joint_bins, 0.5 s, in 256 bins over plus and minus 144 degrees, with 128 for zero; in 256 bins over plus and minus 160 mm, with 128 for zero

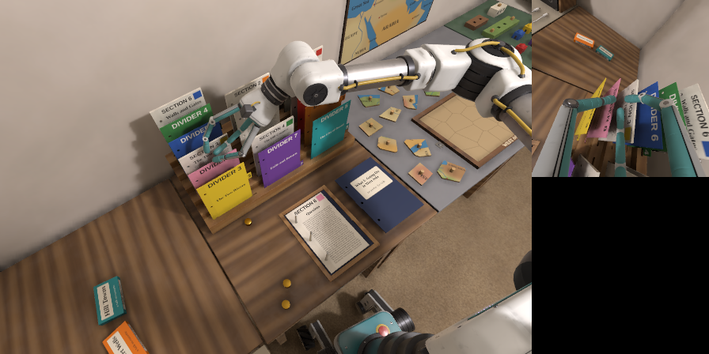R joints 93 19 -84 98 95 -45 74, 606 257 1032, 8 77 -63, 99 0 13, 20, tips 0 -16 200, 14 8 199, -14 8 200. Torso joints 302. Base. Camera 125 276 1607, 52 -15 -84, -41 -91 -9

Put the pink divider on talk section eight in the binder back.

126 128 127 128 126 130 128 29 128 128 128 128 128 128 128 128 128 128 128 128 128
